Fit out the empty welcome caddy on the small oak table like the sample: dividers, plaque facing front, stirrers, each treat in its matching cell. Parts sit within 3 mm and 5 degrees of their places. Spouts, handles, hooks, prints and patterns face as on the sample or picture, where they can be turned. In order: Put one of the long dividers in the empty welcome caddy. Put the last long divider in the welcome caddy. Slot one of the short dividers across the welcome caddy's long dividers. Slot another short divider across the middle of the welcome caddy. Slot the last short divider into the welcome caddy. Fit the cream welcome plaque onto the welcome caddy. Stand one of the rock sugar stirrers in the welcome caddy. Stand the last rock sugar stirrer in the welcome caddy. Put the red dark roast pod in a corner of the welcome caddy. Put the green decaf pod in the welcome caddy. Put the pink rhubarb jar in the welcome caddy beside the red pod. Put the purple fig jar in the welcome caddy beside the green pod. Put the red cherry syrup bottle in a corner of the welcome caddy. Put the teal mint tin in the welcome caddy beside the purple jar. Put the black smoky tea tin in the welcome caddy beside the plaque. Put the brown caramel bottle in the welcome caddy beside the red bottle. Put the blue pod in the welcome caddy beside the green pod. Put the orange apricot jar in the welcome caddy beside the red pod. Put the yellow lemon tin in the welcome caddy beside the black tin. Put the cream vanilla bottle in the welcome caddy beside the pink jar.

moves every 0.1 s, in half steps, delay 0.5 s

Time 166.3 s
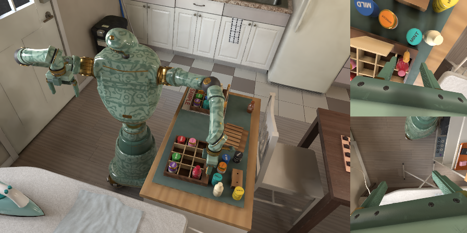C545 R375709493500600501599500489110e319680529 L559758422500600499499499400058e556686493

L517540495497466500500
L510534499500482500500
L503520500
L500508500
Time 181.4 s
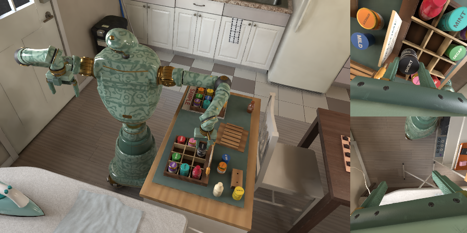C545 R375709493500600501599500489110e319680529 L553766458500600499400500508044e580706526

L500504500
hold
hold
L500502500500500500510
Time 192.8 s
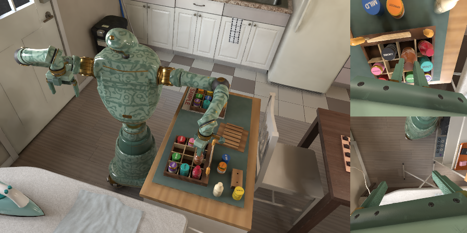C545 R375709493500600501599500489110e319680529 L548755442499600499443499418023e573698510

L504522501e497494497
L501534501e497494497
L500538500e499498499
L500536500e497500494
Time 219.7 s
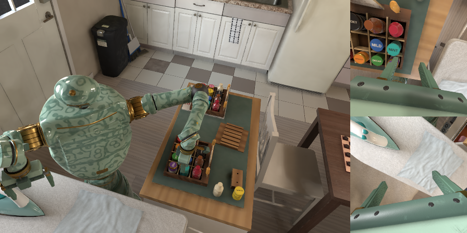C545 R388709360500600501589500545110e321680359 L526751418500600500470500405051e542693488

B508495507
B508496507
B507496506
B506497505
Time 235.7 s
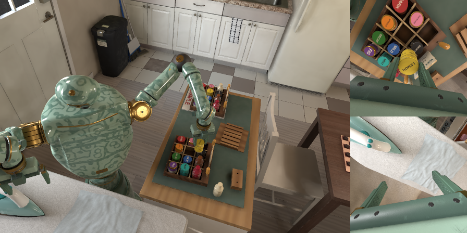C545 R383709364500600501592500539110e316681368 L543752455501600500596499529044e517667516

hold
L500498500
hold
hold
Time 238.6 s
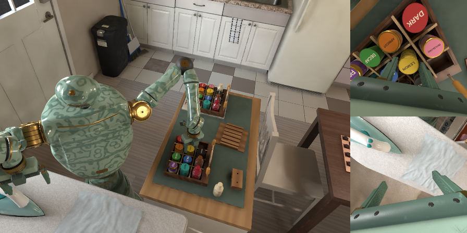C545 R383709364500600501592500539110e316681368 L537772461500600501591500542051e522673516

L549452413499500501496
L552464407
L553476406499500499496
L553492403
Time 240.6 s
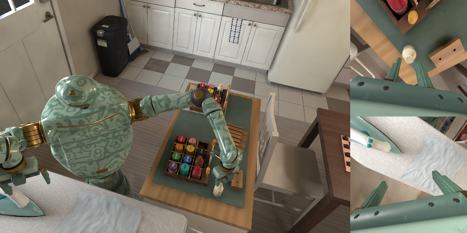C545 R383709364500600501592500539110e316681368 L570762404501600501591499542036e541682465

hold
L500502500
hold
L500500500500500500496
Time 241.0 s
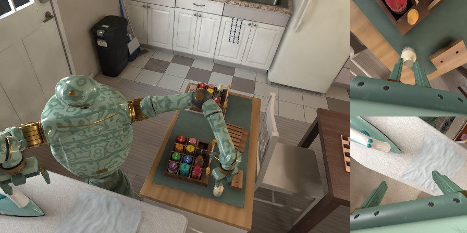C545 R383709364500600501592500539110e316681368 L570767405500600501591499542027e541684465

hold
L499498501500500500496
hold
hold
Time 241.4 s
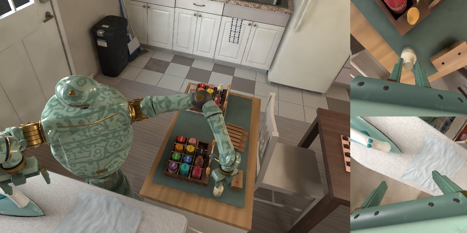C545 R383709364500600501592500539110e316681368 L570769405500600501591499542027e542684464

hold
hold
hold
L500488503
L499472504
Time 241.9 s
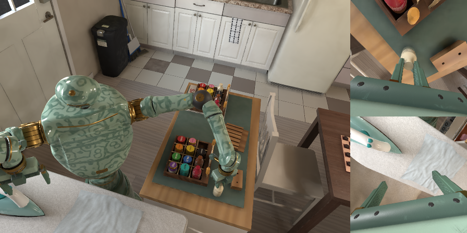C545 R383709364500600501592500539110e316681368 L570769405500600501591499542023e542684464

L496450516500498500500
L493428530500494500500
L491412545500492500500
L488404559501490501500
L487406572501486501500
L485414582501484501500
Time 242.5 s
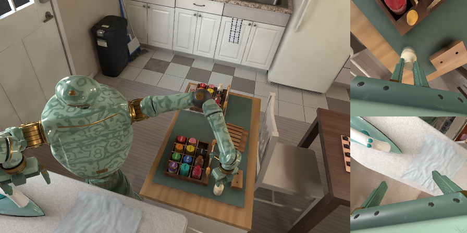C545 R383709364500600501592500539110e316681368 L570763406500600501590499543023e541682467

L482434593501482501500
L481456606501480501500
L478476614503478500500
L478492620503476500500
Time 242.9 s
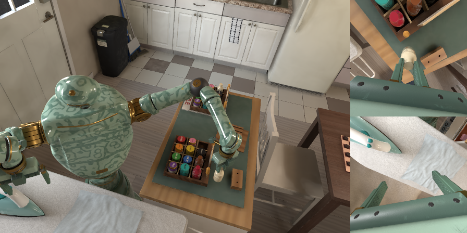C545 R383709364500600501592500539110e316681368 L568744417500600500587500550023e537675482

L478508620501476501500
L479524610501478501500
L482548599503480500500
L485568585503484500500
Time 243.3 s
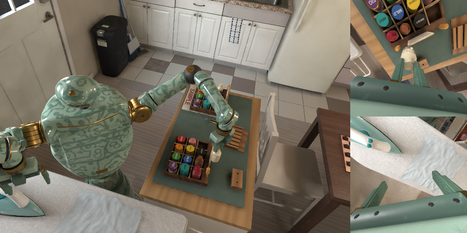C545 R383709364500600501592500539110e316681368 L564734438500600500579500562023e529672502

L487574566500488500500
L491570548500490500500
L494550528
L496530513
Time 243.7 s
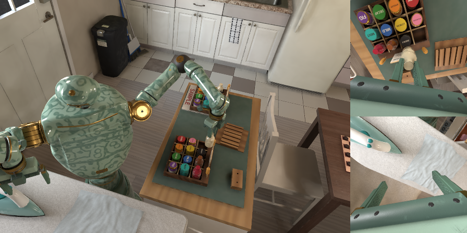C545 R383709364500600501592500539110e316681368 L559739461500600500568499573023e517671519

L499512504
hold
hold
L499500501500498500500
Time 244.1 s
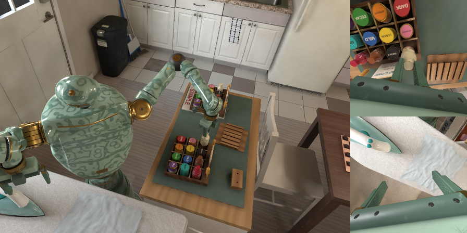C545 R383709364500600501592500539110e316681368 L557754472500600500563500578023e514675526

L497502503
L497506503
L499512501
L500524500
L500536500
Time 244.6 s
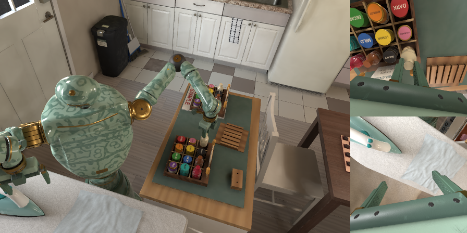C545 R383709364500600501592500539110e316681368 L557755472500600501563499578023e514676526

L500538500501500501500
L500534500
L499524501
L499512501
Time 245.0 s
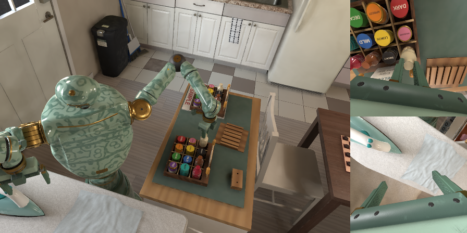C545 R383709364500600501592500539110e316681368 L556758473500600501562499578023e515677526

hold
L500500500
hold
hold
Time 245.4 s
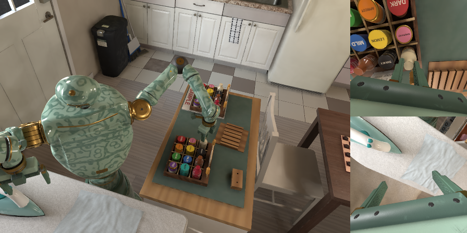C545 R383709364500600501592500539110e316681368 L556766473499600501562499578023e518679525

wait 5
L500502500500500500511
hold
hold
hold
L499492501
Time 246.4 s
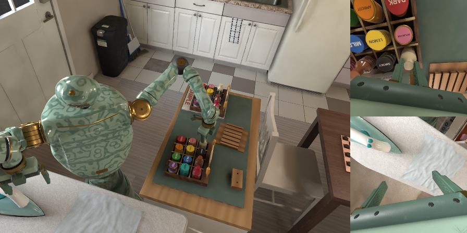C545 R383709364500600501592500539110e316681368 L556767473500600501562499578023e518679525

L499482501
L500462500e487492507
L504438499
L508420500499500499540
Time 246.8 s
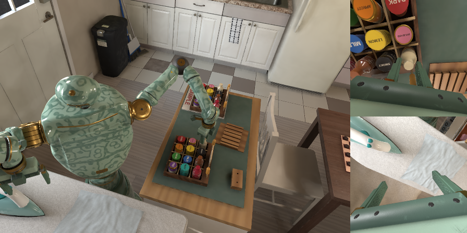C545 R383709364500600501592500539110e316681368 L556767473500600501562499578034e518679525

L508412500500500500540
L508422500500500500540
L506446500500500500537
L504470501
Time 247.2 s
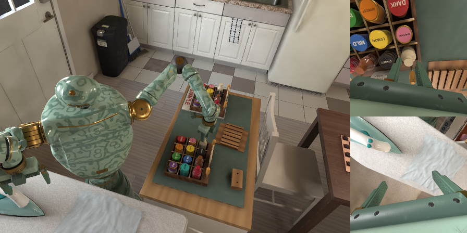C545 R383709364500600501592500539110e316681368 L557759473500600501562499579034e516677526

hold
hold
L500500500
hold
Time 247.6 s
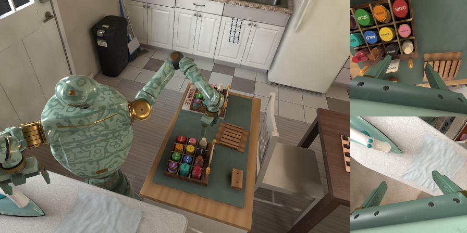C545 R383709364500600501592500539110e316681368 L559743473500600501562499579110e511671525

hold
hold
hold
hold
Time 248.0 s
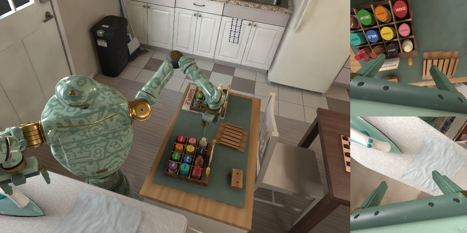C545 R383709364500600501592500539110e316681368 L559742473500600501562499579110e511670524

hold
hold
hold
hold
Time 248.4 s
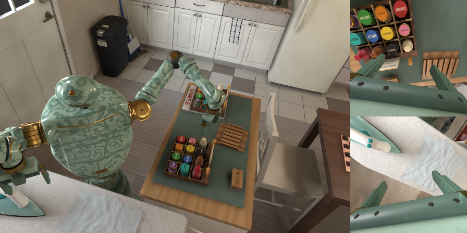C545 R383709364500600501592500539110e316681368 L559742473500600501562499579110e511670524

hold
hold
hold
hold
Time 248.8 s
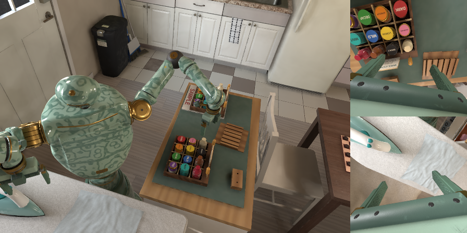C545 R383709364500600501592500539110e316681368 L559742473500600501562499579110e511670524

done
